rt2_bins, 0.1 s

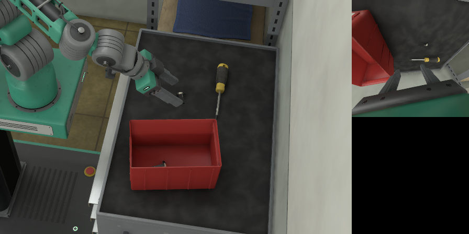R 491 -58 146, 64 19 -74, -29 96 0, 64. Camera 554 -1046 1409, -3 58 -81, 99 13 6

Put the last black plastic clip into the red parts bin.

0 129 141 116 130 121 130 106
